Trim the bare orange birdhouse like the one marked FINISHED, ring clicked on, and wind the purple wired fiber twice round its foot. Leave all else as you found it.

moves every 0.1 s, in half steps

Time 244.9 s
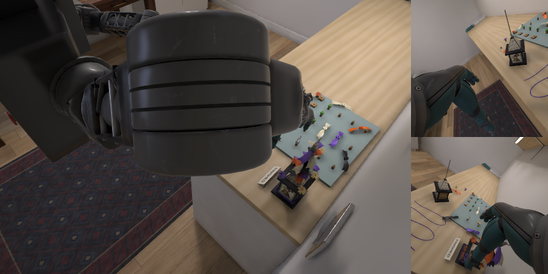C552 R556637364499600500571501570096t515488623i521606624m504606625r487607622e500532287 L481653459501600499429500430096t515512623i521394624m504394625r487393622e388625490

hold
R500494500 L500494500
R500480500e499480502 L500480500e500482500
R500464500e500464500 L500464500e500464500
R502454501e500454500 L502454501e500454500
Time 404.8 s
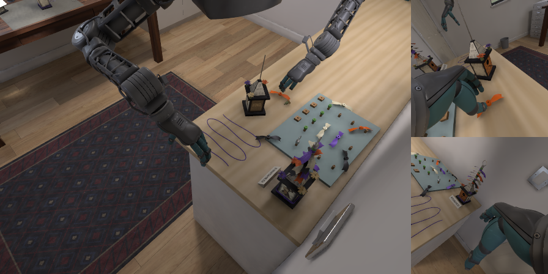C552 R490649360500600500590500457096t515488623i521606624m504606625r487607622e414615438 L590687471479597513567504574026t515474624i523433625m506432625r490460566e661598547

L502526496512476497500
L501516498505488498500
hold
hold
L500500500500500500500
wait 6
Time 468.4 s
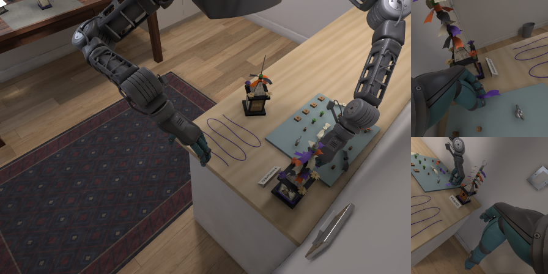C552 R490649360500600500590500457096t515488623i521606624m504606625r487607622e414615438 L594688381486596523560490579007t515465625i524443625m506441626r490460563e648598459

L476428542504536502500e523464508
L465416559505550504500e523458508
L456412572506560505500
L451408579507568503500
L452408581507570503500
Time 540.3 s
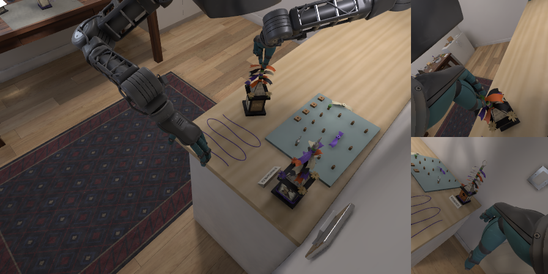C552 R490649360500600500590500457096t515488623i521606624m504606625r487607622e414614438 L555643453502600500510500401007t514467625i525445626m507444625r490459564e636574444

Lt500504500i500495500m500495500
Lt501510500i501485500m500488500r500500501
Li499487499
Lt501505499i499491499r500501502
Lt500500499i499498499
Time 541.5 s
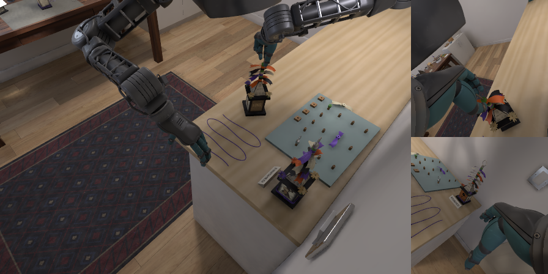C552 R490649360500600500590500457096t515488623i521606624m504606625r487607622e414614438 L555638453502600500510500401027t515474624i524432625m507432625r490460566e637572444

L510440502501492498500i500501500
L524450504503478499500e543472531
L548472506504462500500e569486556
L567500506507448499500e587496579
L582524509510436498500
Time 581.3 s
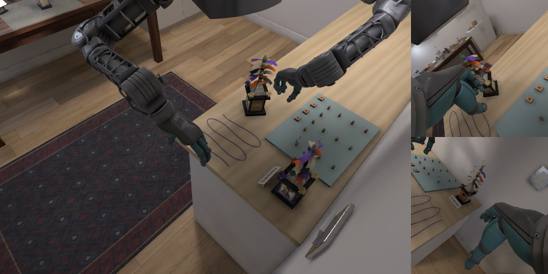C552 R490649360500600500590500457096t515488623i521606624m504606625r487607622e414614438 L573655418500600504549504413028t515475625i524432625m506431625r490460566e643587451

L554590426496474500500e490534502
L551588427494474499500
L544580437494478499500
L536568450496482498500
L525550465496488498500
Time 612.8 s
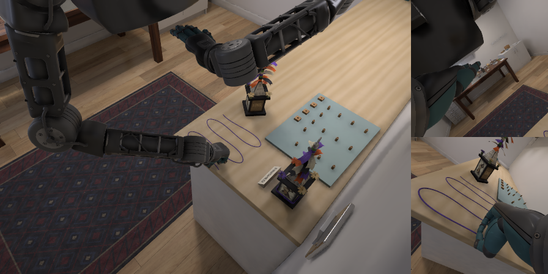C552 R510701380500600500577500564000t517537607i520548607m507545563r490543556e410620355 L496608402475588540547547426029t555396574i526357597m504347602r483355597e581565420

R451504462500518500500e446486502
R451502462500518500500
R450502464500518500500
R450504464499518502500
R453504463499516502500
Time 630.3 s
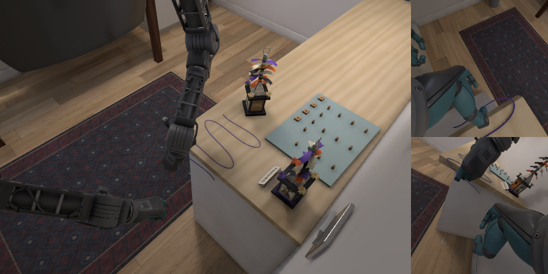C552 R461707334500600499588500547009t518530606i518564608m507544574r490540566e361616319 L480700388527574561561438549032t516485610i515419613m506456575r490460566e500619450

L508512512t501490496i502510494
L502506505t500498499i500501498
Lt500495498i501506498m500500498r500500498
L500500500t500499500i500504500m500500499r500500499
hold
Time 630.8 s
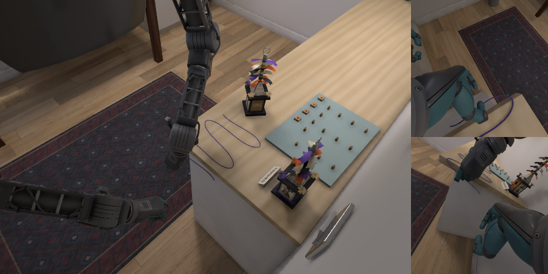C552 R461707334500600499588500547009t518530606i518564608m507544574r490540566e361616319 L481701390527574561561438549018t516476606i517429606m506456573r490460565e500618451

Lm500500501r500500501
L500500500t500497499i500504499m501500500r500500501
Lt500499500i500501500m500500501
Lt501495499i501505499m500500499r500500499
Lt501501501i500498501m500500501r501500500
Lt500501501r500500501
Lm500500501r500500501
hold
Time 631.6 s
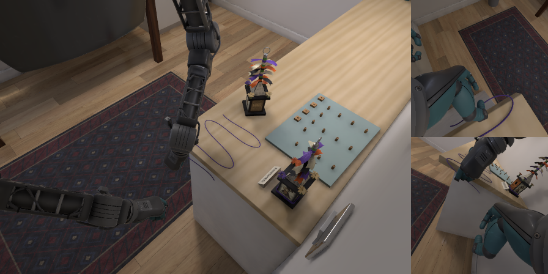C552 R461707334500600499588500547009t518530606i518564608m507544574r490540566e361616319 L481701390527574561561438549016t517475607i517431608m506456575r490460567e500618451

Lt500496500i500504500
L501504503t500496499i500504499m500500499r500500499
L504510506i500504500m500500499
L508516512t501496498i501504498m500500499
L510522518t500499500i500501500m500500501
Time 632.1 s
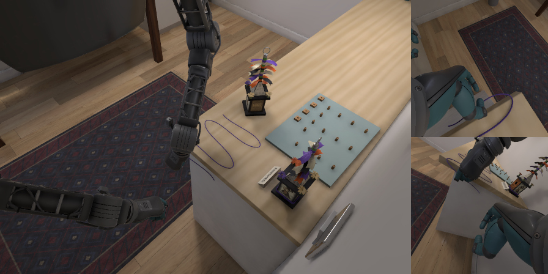C552 R461707334500600499588500547009t518530606i518564608m507544574r490540566e361616319 L482704392527574561561438549008t517470605i518436607m506456573r490460566e500618452

L509526519t501497499i501505498m500500499r500500499
L509524519t500502501i500499501m500500501r500500501
L509520515r500500501
L507516514r500500501
L503512508
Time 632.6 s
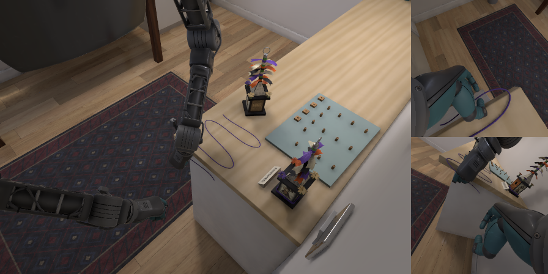C552 R461707334500600499588500547009t518530606i518564608m507544574r490540566e361616319 L484709396527574561561438549010t518471606i518436607m506457574r490460566e501617453

L501508507
hold
hold
hold
Lt500495500i500505500
hold
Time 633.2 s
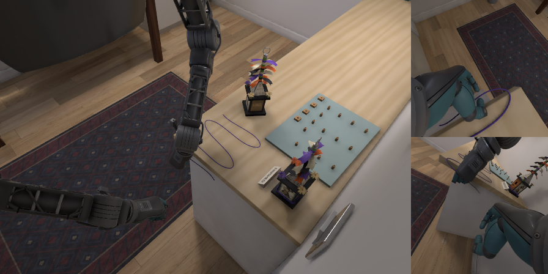C552 R461707333500600499588500547009t518530606i518564608m507544574r490540566e361616319 L484709396527574561561437549008t518470606i518437608m506457574r490460566e501617453

hold
Li501505500
Li500505500
Lt499502500
Lt499503501i500505500
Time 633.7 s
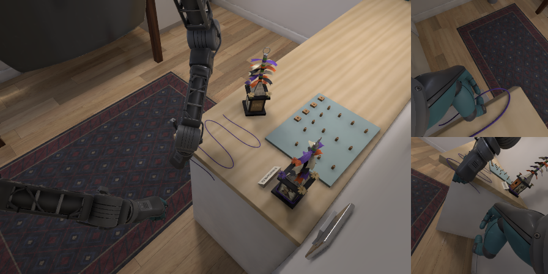C552 R461707334500600499588500547009t518530606i518564608m507544574r490540566e361616319 L484710396527574561561437549002t518467605i519444608m506457574r490460566e501617453

Li501505500
Lt500501501i500501500
Lt500497499i500502498m500500499r500500499
Lt501493498i501504497m500500497r500500497
Lt501491497i502507496
Lt500492497i501506497m500500497r500500497
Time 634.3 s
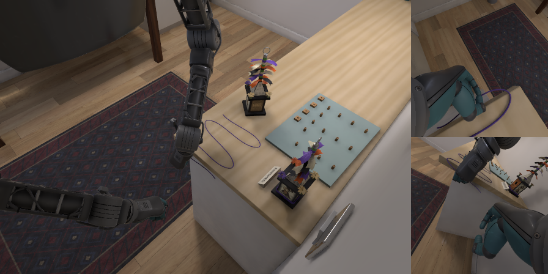C552 R461707334500600499588500547009t518530606i518564608m507544574r490540566e361616319 L484710397527574561561437549000t518463604i520450606m506457572r490460564e501617453

Lt500495498m500500497r500500497
Lt500497499i500503499m500500497
Lt500498500i500502500m500500497r500500497
Lm500500497r500500497
Lt500497499i500503499m500500497
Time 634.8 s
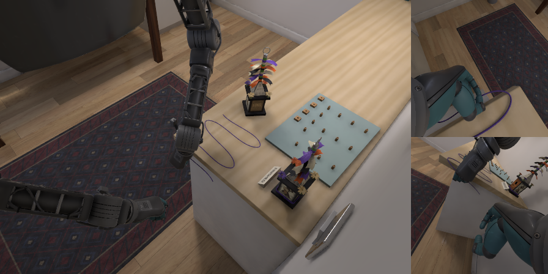C552 R461707334500600499588500547009t518530606i518564608m507544574r490540566e361616319 L484710397527574561561438549000t518463606i519450607m507456568r490460560e501617454

Lt500496499m500500497r500499498
Li501503498m500499498
hold
L502502501i501504498r500499499
hold
Lt500496498
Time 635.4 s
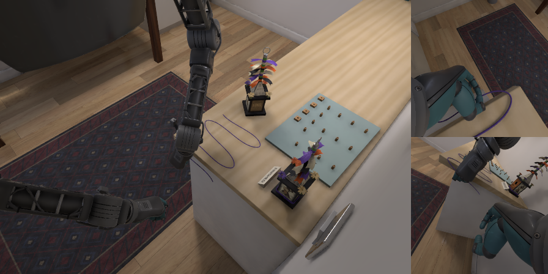C552 R460707334500600499588500547009t518530606i518564608m507544574r490540566e361616319 L484710397527574561561438549000t518463606i520450608m507455565r490458557e501617454

Lt500494498i500505497m500500499r500499499
Lt500493497i501506496
Lt500492496m500500498
Lt501491496i502508495
Lt501491495i502508494
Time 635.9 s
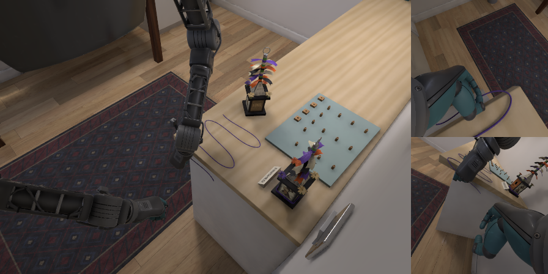C552 R461707334500600499588500547009t518530606i518564608m507544574r490540566e361616319 L484710397527574561561437549000t518462606i519451608m507455563r490457556e501617454

hold
Lt501490495
hold
L500500500499502502500
L495500496497508501500
L489496491495516502500
L481492483490526502500
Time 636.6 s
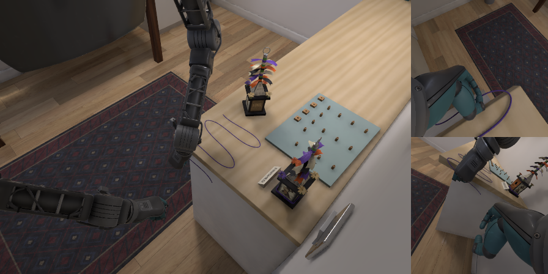C552 R461707334500600499588500547009t518530606i518564608m507544574r490540566e361616319 L483710396530576558564439546000t518462606i519450608m507455563r490457556e501617453

L481486483483528503500t500493497i501506496
L483476488472522505500t500496498i501504497
L491468500462512507500m500500501
L496462509455502508500t500495498i500505497
L500462509458496510500
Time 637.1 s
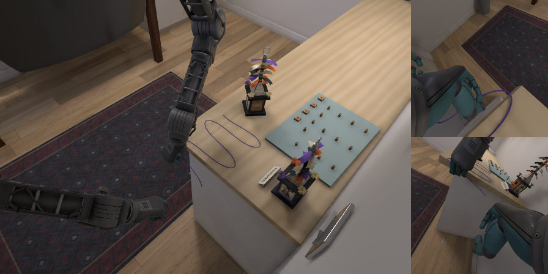C552 R461707334500600499588500547009t518530606i518564608m507544574r490540566e361616319 L480703392534589529574455550000t518462607i520450608m507455563r490457556e505611464

L499472506470496508500t500494497i501506496
L500484500482498505500t500493496i500507495
L500494500493500501500t499496498i499505497
hold
hold
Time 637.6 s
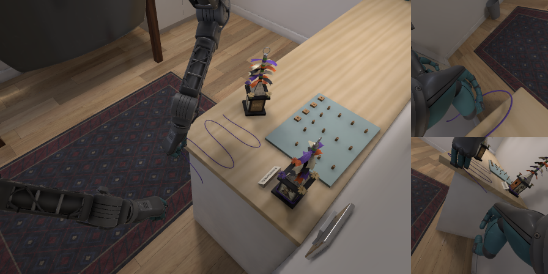C552 R461707334500600499588500547009t518530606i518564608m507544574r490540566e361616319 L479699393531594515575466557000t517462607i519450608m507455564r490457556e508605472

Lr500500501
Lt501495497m500500501
hold
hold
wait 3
R507498508
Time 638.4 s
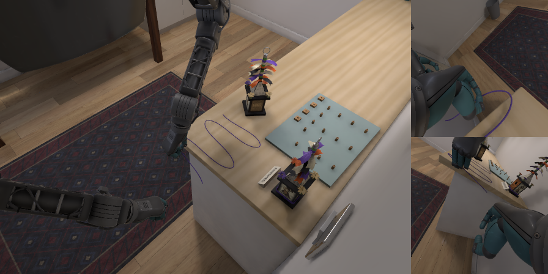C552 R461707334500600499588500547009t518530606i518564608m507544574r490540566e361616319 L480699393531594516575466557000t517462607i519450608m507455564r490457557e508605472

R517494516
R533486533
R547480546
R559476558
R565474565 L500500500
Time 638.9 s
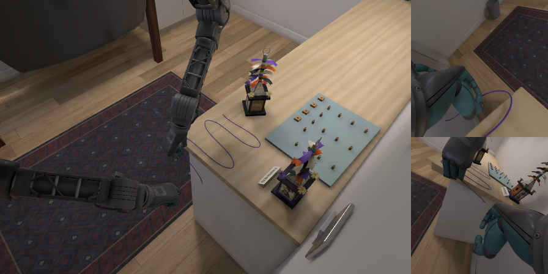C552 R472702345500600499588500547009t518530606i518564608m507544574r490540566e368620325 L480699393531594516575466557000t517462607i519450608m507455564r490457557e508605472

R567474566502500501500
R566478563
R561486559
R554494555
R548500548
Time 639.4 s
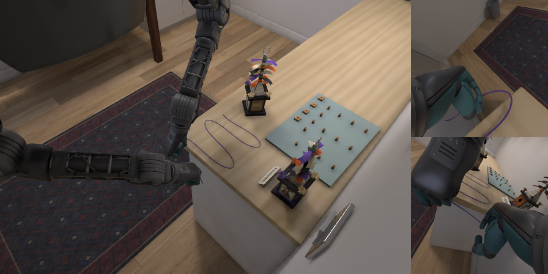C552 R488698361500600500588500547009t518530606i518564608m507544574r490540566e382624336 L479699393531594516575466557000t517462607i519450608m507455564r490457557e508605472

R545506542
R538508537
R532506532
R522504523
R513504515
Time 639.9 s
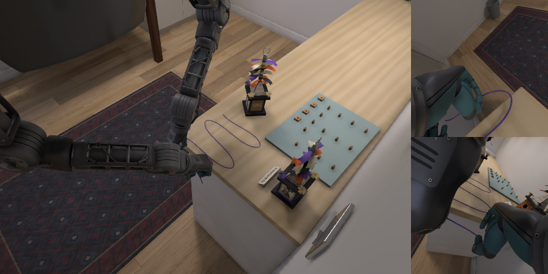C552 R497700369500600500588500547009t518530606i518564608m507544574r490540566e392625342 L480699393531594516575466557000t517462607i519450608m507455564r490457557e508605472

R506504507
hold
hold
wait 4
R500504500
R498508499500498500500
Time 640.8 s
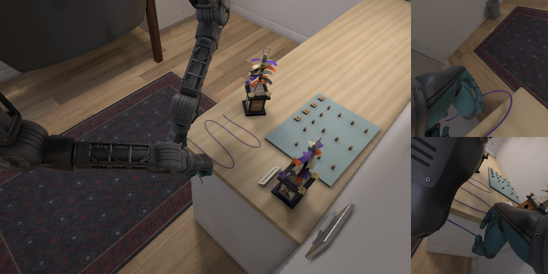C552 R497700370500600500588500548009t518530606i518564608m507544574r490540566e393625343 L479699393531594516575466557000t517462607i519450608m507455564r490457557e508605472

R497514501
R497520501
R498524504
R497524503
R497518501
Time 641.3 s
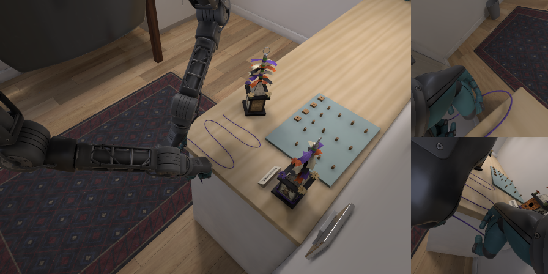C552 R496706370500600500588500548009t518530606i518564608m507544574r490540566e394625343 L480699393531594516575466557000t517462607i519450608m507455564r490457557e508605472

R497510501
R500504500
hold
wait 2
Rt500505500i501495500
hold
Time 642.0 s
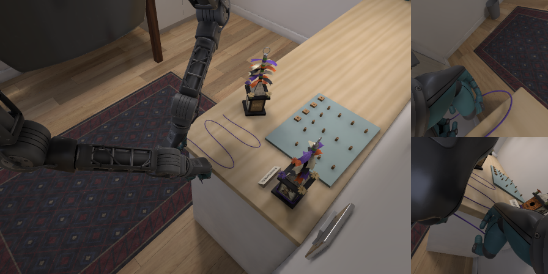C552 R496707370500600500588500548008t518531607i518563608m507544574r490540566e395625343 L479699393531594516575466557000t517462607i519450608m507455564r490457557e508605472

Ri501495500
Rt500502500i500495500
Ri500495500
Rt500497500i501495500
Rt500496500i501495500
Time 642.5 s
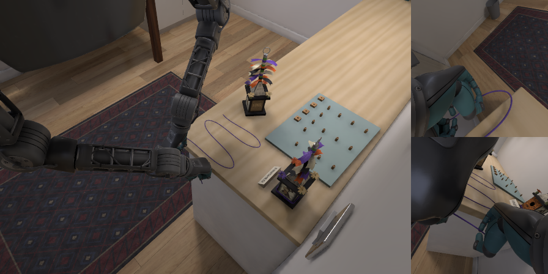C552 R496707370500600500588500548000t518535607i519555608m507544574r490540566e395625343 L479699393531594516575466557000t517462607i519450608m507455564r490457557e508605472

Rt500501499i500498499
Rt500506498i500497498m500500498r500501498
Rt500505500i501495499m500500501r500500501
Rt500504501i501496500r500500501
Rt500503501
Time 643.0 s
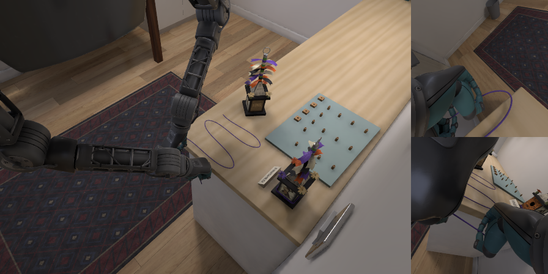C552 R496707370500600500588500548000t518536607i520550608m507543574r490540566e395625343 L479699393531594516575466557000t517462607i519450608m507455564r490457557e508605472

Rt500505500i500497499
Rt500502498i500497498
Rt501506496i501493495m500500497r500500498
Rt501509494i502490493r500500497
Rt501510495m500500497
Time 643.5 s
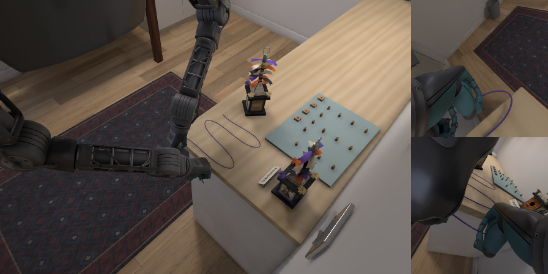C552 R496707370500600500588500548000t518537606i519550607m507544572r490540564e395625343 L479699393531594516575466557000t517462607i519450608m507455564r490457557e508605472

Rm500500497r500500497
Rm500500497r500500497
Rm500500497
Rm500500497r500500497
Rm500500497 Lt501496498i501503497m500500501r500501501
Rm500500497r500501497 Lt501501499i500496499m500501504r500502504
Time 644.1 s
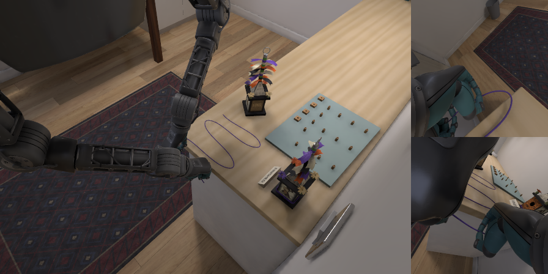C552 R496707370500600500588500548000t518537606i519550607m507544567r490540560e395625343 L479699393531594516575466557000t517462607i519450608m507456564r490457557e508605472

Rm500500497 Lt500506499i498489499r500501505
Rm500500497r500501498 Lt500509501i498487500m500501508r500501506
Rm500501498r500501498 Lr500501505
Rm500501498 Lt500504500r500501504
Rr500501499 Lm499500502
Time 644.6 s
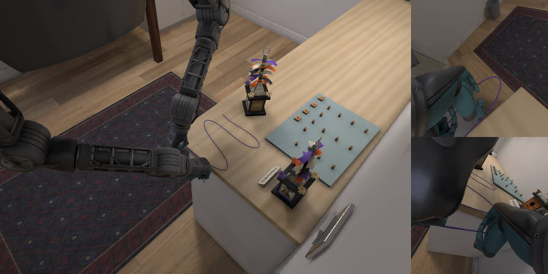C552 R496707370500600500588500548000t518538606i519550607m507545563r490542556e395625343 L479699393531594516575466557008t517470607i518437608m507457573r490460565e508605472

Rr499501499
hold
hold
L499498502m500499500
L497496503
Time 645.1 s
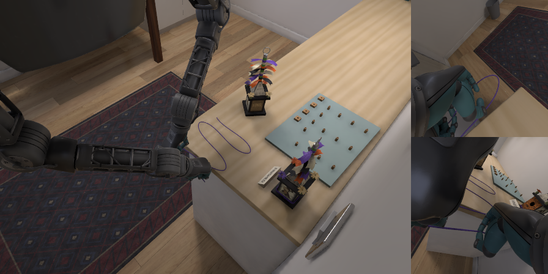C552 R496707370500600500588500548000t518538606i519550607m507545563r489543555e395625343 L479699393531594516575466557008t517470606i518436608m506457574r490460566e508605472

R498500499e497500507 L494488508500498500500
R495498496 L493478515500494500500
R489494491 L500466529500482500500
R479490479 L510454542500466500500
R469486471 L517448554500452500500
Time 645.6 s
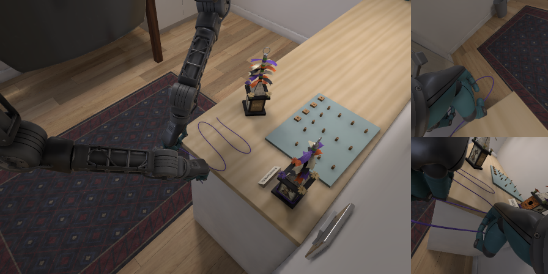C552 R494706368500600500588500548000t518538606i519550607m507545563r489543555e391625342 L479691399528594520566466567009t517470606i518436608m506456574r490460566e509599479

R462482463 L523444561501446498500
R457478459498502504500 L521452551501452498500
R455478458497504507500 L515466535500466500500
R454480461494508517500 L509480519500482500500
R453482463490514526500e478496490 L505492509501492498500
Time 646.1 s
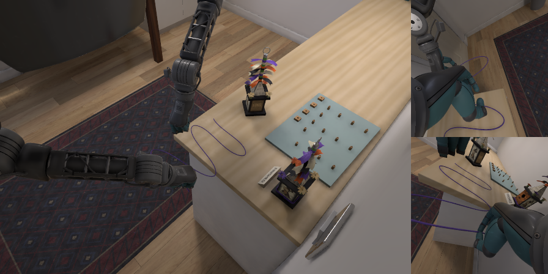C552 R482700357494600498589507545000t518538606i519550607m507545563r489543555e380624337 L483680410519594528539467586009t517470606i518436608m506456574r490460566e510584491

R453482468488518532500e491498487
R453482468487520538500
R452482470486520540500
R454482470486520540500e511502490
R453486472487520538500e515500476
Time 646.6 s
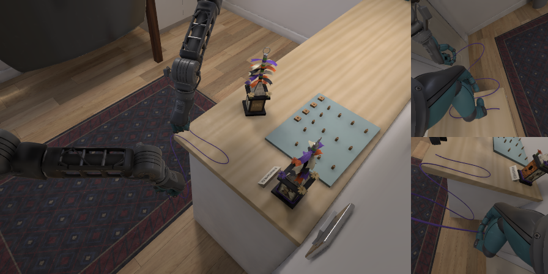C552 R468695349460591491587541527000t518538606i519550607m507545563r489543555e379624335 L483680411520594529538466586009t517470606i518436608m506456574r490460566e510584491

R460486471487518534500e516500483
R470490480490514526500
R479494488494508517500
R488496492498504510500
hold
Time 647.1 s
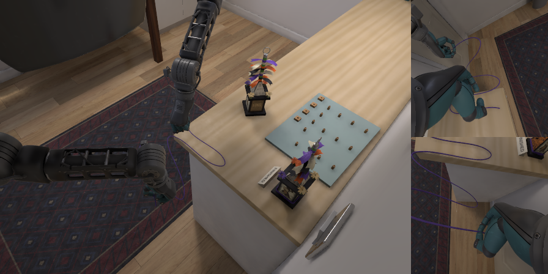C552 R460693344441580490579560514000t518538606i519550607m507545563r489543555e381624333 L483680410520594529538466586009t517470606i518436608m506456574r490460566e510584491

R500500500499500502500
hold
hold
hold
hold
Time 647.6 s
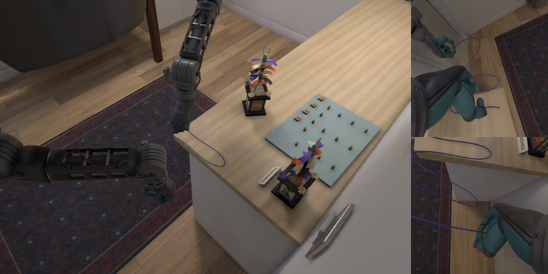C552 R460693344441580489579560513000t518538606i519550607m507545563r489543555e382624333 L483680410520594529538466586009t517470606i518436608m506456574r490460566e510584491

hold
hold
hold
hold
hold
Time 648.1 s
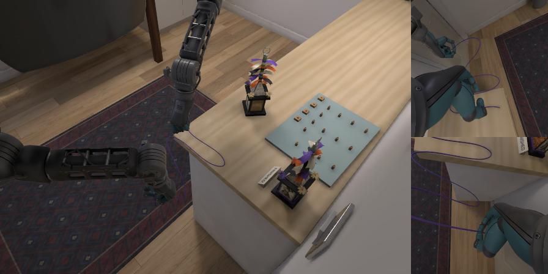C552 R460693344441580489579560513000t518538606i519550607m507545563r489543555e382624333 L483680410520594529538466586009t517470606i518436608m506456574r490460566e510584491

hold
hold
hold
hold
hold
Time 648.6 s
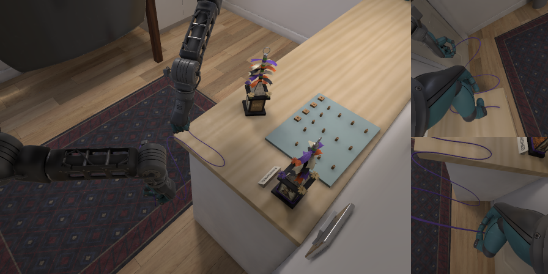C552 R460693344441580489579560513000t518538606i519550607m507545563r489543555e382624333 L483680410520594529538466586009t517470606i518436608m506456574r490460566e510584491

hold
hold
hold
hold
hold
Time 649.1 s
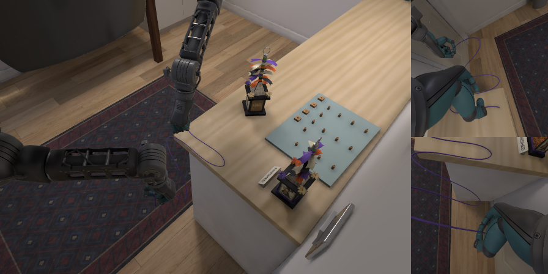C552 R460693344441580489579560513000t518538606i519550607m507545563r489543555e382624333 L483680410520594529538466586009t517470606i518436608m506456574r490460566e510584491

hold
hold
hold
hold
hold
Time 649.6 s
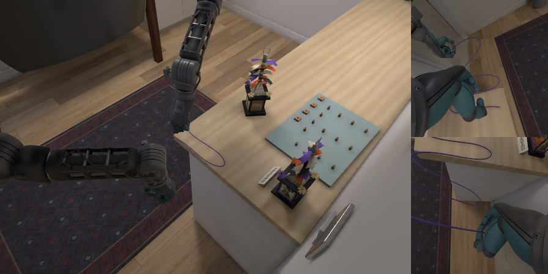C552 R460693344441580489579560513000t518538606i519550607m507545563r489543555e382624333 L483680410520594529538466586009t517470606i518436608m506456574r490460566e510584491

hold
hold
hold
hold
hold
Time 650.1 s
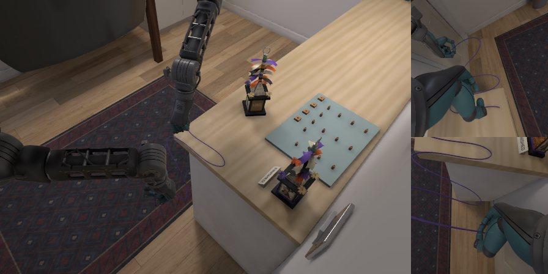C552 R460693344441580489579560513000t518538606i519550607m507545563r489543555e382624333 L483680410520594529538466586009t517470606i518436608m506456574r490460566e510584491

L503500499501494503500t500499500
L507498499505486504500t500498499i500503499r500500499
L516498499512470508500t500499500i500501500r499500500
L522498499517456510500t501496499i501504498m500500499r500500499
L527500499522446510500t500500501i500501500m500500501r500500501
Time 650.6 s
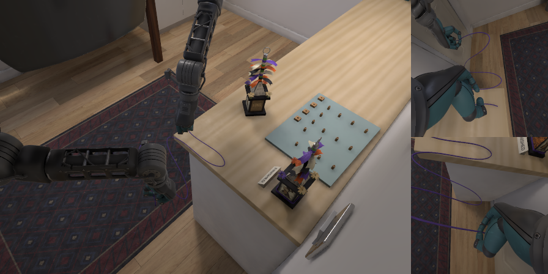C552 R460693344441580489579560513000t518538606i519550607m507545563r489543555e382624333 L486680411508592539522461589006t518469606i518437607m506456574r490460566e509585490

L529500500526440510500t501496499i501505498m500500499r500500499e469530495
L528500497528436506500t500501501i500499501m500500501r500500501e460536491
L523502497527434503500
L521504497525434498500
L519506498526434492500
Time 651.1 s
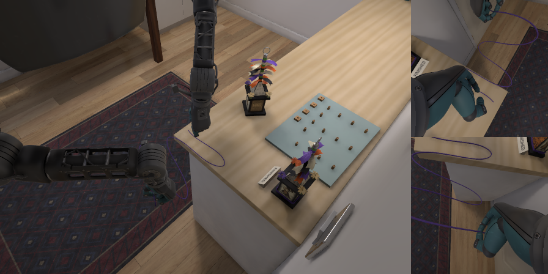C552 R460693344441580489579560513000t518538606i519550607m507545563r489543555e382624333 L492680411475580554473441576005t518468606i518438608m506456574r490460566e499594487

L515506496524436487500
L513508495523436484500
L511510496521436479500
L506512496519438473500
R500500500 L502512496518438471500
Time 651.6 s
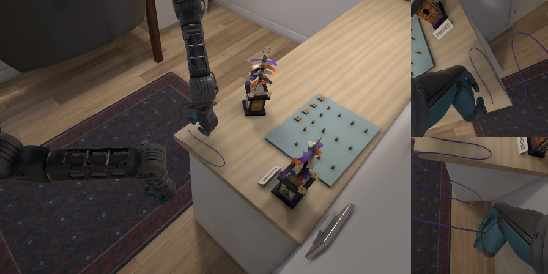C552 R460693344441580489579560513000t518538606i519550607m507545563r489543555e382624333 L494682410456576547429438533006t518468606i518438608m506456574r490460566e484604481

L501512498514438469500
L500514500509440465500
L497516501507442461500
L495518502503442460500
L494518504499442458500
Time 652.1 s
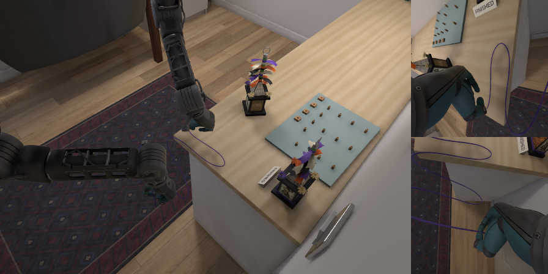C552 R460693344441580489579560513000t518538606i519550607m507545563r489543555e382624333 L494687409460587528408465481006t518468606i518438608m506456574r490460566e466608474

L493518506495444458500e440498482
L492518507493444457500e463498490
L494520508490444458500e477498492
L496522509488448459500e485498493
L494522508489458466500e495502496
